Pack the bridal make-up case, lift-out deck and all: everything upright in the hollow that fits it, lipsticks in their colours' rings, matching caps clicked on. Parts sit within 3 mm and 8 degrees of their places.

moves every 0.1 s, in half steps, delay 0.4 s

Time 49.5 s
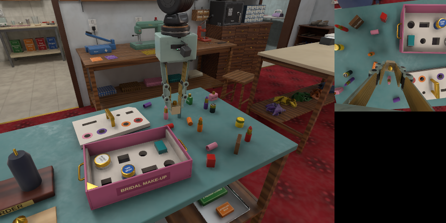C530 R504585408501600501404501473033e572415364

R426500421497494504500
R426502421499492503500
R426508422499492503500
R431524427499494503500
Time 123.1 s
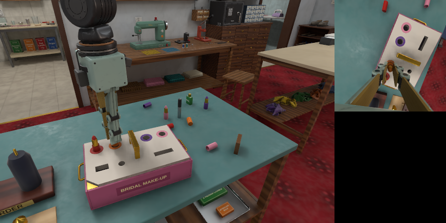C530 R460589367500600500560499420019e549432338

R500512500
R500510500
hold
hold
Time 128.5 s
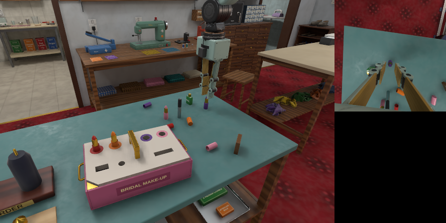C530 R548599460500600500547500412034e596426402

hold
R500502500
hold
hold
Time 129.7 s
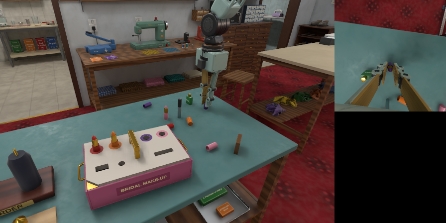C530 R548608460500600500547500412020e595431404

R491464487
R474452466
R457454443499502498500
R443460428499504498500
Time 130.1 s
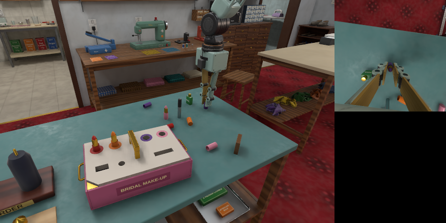C530 R548607460500600500547500412019e595430403

R439470421
R437474417497502499500
R437474417497502499500
R435478418498502501500
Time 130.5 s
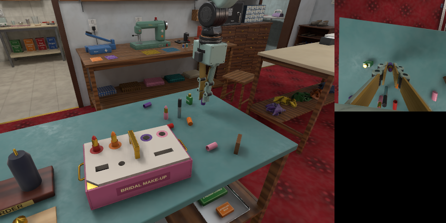C530 R540597449500600501545501411019e591421394

R435480416498504501500
R436482415
R437482417496502502500
R437480417496502502500
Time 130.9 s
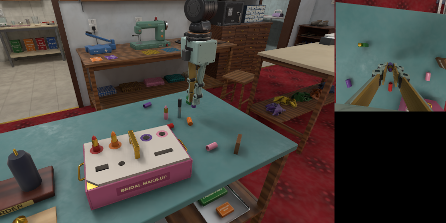C530 R524591429500600501543501410019e583416381

R437480417498504501500
R435482418
R435482416498502501500
R435484416496502502500
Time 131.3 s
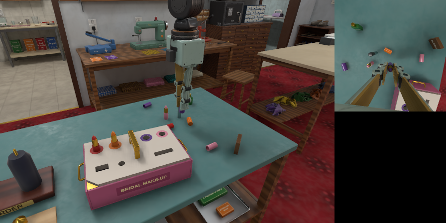C530 R512587413500600501542501409019e576414368

R435488418496504502500
R439492421
R445500429498502501500
R455510440
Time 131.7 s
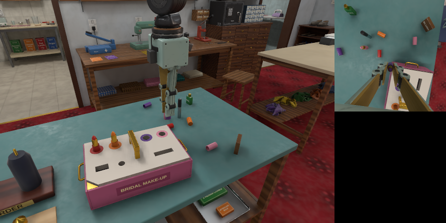C530 R498584395500600501540501408019e568413356

R469520459499502503500
R483522479
R494516492
hold
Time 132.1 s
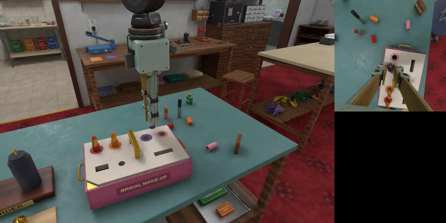C530 R485584378501600501538500407019e562416346

hold
hold
hold
R500502500
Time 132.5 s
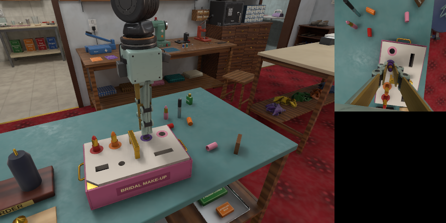C530 R484587377500600500537500407019e560418345

R500504500
R500508500499500498500
R500510500
R500512500
R500512500
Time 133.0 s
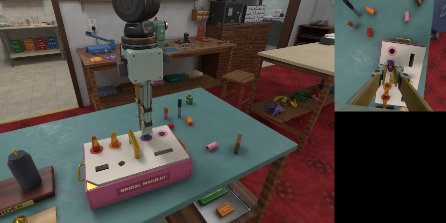C530 R484587377500600500537500407019e560418345

R500512500
R500512500
R500512500
R500512500
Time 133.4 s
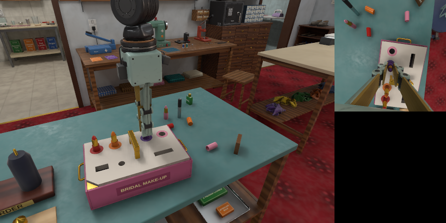C530 R484589377501600500537499407019e559420345

hold
hold
R500500500501500502510
hold
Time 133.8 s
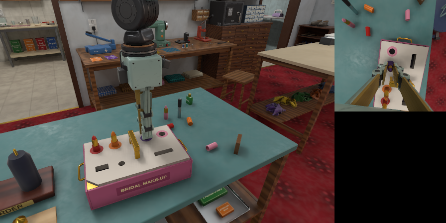C530 R484592377501600500537499407019e558422346

R500500500500500500500
R500500500
hold
hold
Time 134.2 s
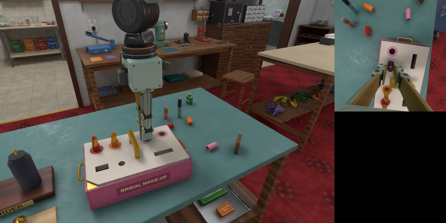C530 R484592377500600500537500407022e558421346

hold
R500486500
R500468500
R500446500
R501436502
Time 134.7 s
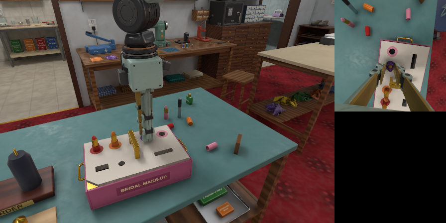C530 R484592377500600500537500407030e558421346

R502438508
R505452520499502498500
R511474550499504498500
R520492577499506498500
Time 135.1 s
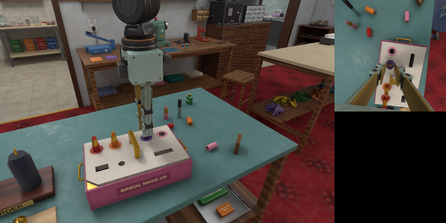C530 R484584377500600500537500407030e562415344

R524510595500506500500
R524518600500508500500
R526522599500508500500
R524526600500506500500
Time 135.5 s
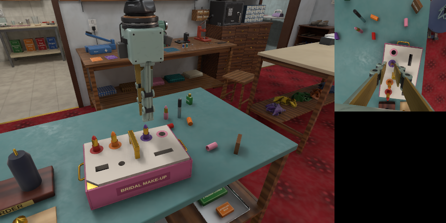C530 R486575384500600500535500406030e566412349

R526530599503506501500
R526530599503508501500
R525532592503508501500
R521534588503506501500
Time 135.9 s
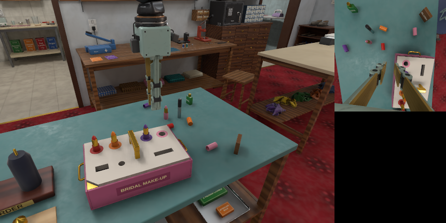C530 R492580408501600498530498405030e568419363

R517534572504504500500
R514532556505504502500
R510528533
R503520516503502501500
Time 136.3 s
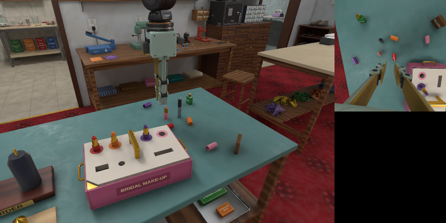C530 R497586426501600498525498403030e571428376

R500510504
hold
hold
R500500500
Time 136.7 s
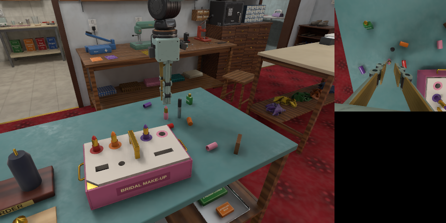C530 R499592436500600499523499403030e571433381

R500504500500500500504
R500510500
R500522500
R500538500
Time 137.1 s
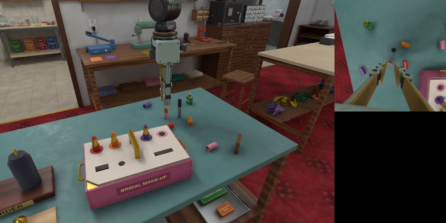C530 R499593437500600499522499403030e571433381

R500548500
R500550500503500501500
R500546500
R500532500
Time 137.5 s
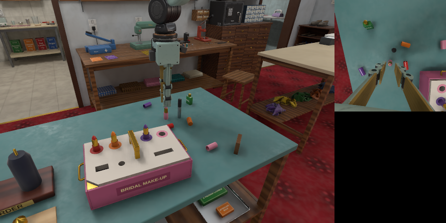C530 R499596437500600499522499403034e570437382

R500522500
R500512500
hold
hold
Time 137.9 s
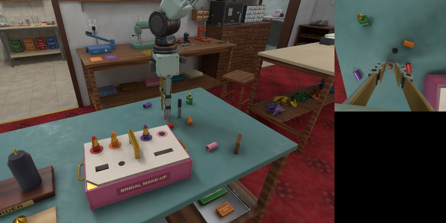C530 R499607437501600500522500403034e568443384

hold
hold
R500500500500500500479
hold
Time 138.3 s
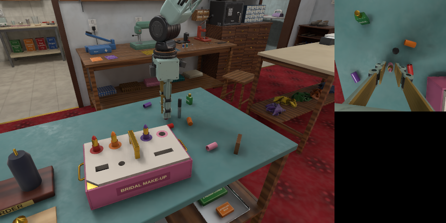C530 R499609437500600500522500403034e567443384

hold
hold
hold
hold
R500492500500500500492
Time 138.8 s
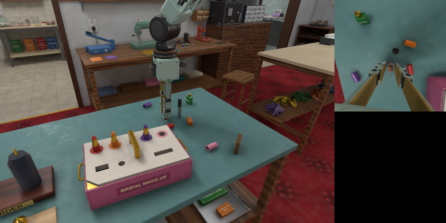C530 R499609437500600500522500403020e567443384

R500478500
R500460487
R499442467500502500500
R496436442499504498500
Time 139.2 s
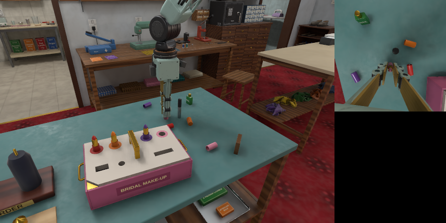C530 R499608437500600500522500403019e568443384

R494440420498504496500
R495452409498504496500
R495458402498506496500
R496464400497506499500
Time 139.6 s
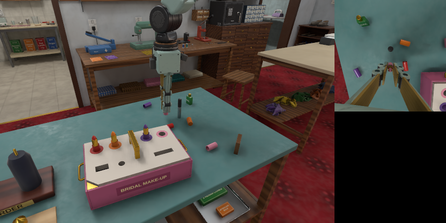C530 R499597430499600501521501402019e569432378

R495470398496504497500
R496474400496504497500
R495480402496506497500
R495492413
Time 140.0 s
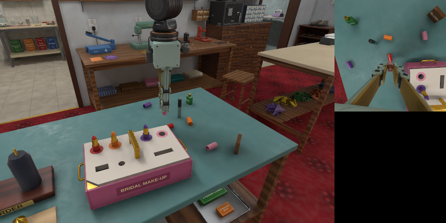C530 R498588409499600502517502401019e569419364

R495502427497504499500
R498514450
R498520474
R498516492
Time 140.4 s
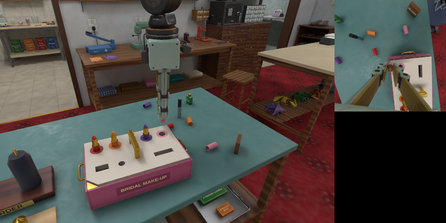C530 R497583387500600502513502401019e568411352

R499508498
hold
hold
hold
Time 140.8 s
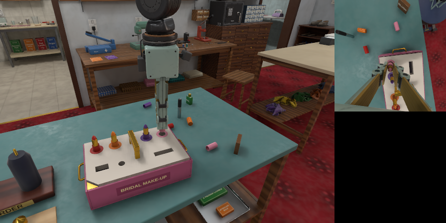C530 R496587382500600501512501401019e565412348

R500504500
R500506500
R500510500498500501500
R500510500
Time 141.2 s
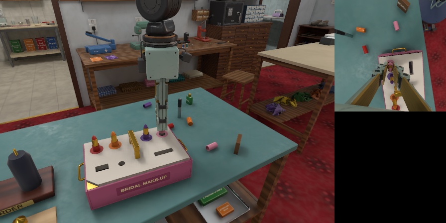C530 R496587382500600501512501401019e565412349

R500510500
R500510500
R500512500
R500512500
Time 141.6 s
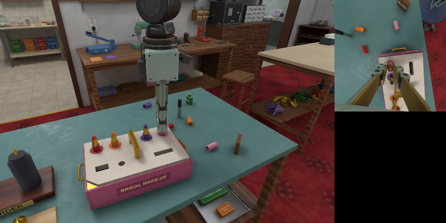C530 R496589382500600500512500401019e565413349

R500512500
R500510500
R500508500
hold
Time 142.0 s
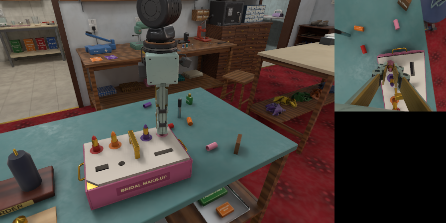C530 R496591382500600500512500401019e564415350

hold
R500500500500500500510
hold
hold
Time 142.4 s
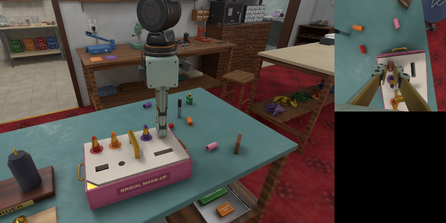C530 R496593382500600500512500401019e563416350

hold
hold
hold
R500486500
R500468500
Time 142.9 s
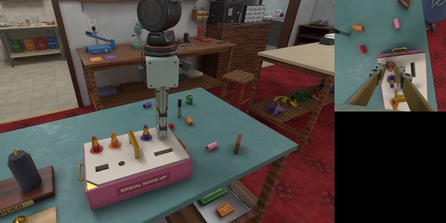C530 R496593382500600500512500401030e563416350

R500444500
R500430500
R501430506500496496500
R502444513500492491500
R502472526501488484500
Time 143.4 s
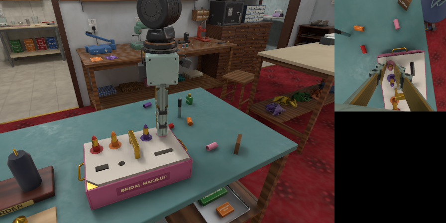C530 R496586382499600500512500401030e566412349

R505492538504482476500
R504510545506478471500
R504520549507478470500
R505528551509478469500
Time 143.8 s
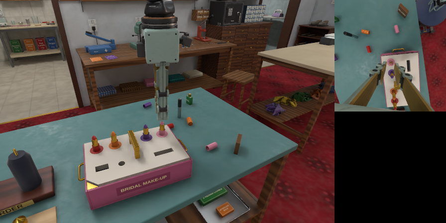C530 R497574384505600501518500402030e569407348

R505532551513480467500
R506534548515482468500
R506538548518482469500
R504542549520482468500
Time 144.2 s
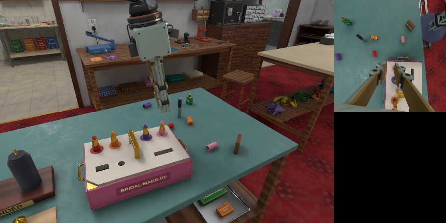C530 R498576393522597505531498405030e560421351

R504548549522484467500
R506556548523488469500
R507562546522488472500
R503564534520490477500
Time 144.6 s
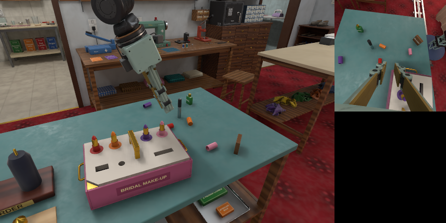C530 R499584405544588519544497410030e550440351

R502562521514494484500
R501548511511496490500
R501534506
R501516502
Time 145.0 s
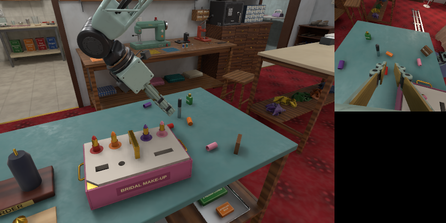C530 R500594414557576530549498413030e541465351

hold
hold
hold
R499510498500500500504
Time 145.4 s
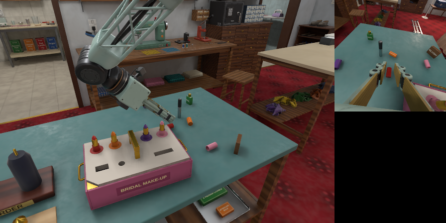C530 R500603416561570536551499414030e538476351

R499520498
R499532498
R500534500
R500530500
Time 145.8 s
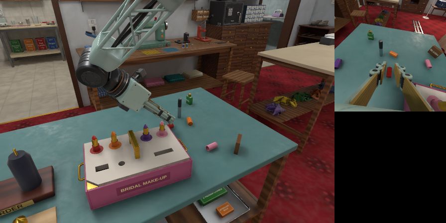C530 R500603416561571536551500414030e538476350

R500520500
R500510500
hold
hold
